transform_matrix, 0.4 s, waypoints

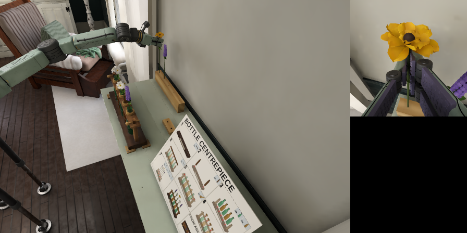R 1079 181 277, 88 24 -41, 26 -96 1, 2. Base. Camera 663 -871 781, 34 63 -70, 91 -41 6
matrix: 0.393 0.264 0.881 1.079 0.120 -0.964 0.236 0.181 0.912 0.013 -0.411 0.277; gripper: 0.002
base: 0.000 0.000 0.000

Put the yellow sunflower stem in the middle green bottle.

matrix: 0.394 0.264 0.880 1.068 0.105 -0.964 0.243 0.171 0.913 -0.004 -0.408 0.337; gripper: 0.000
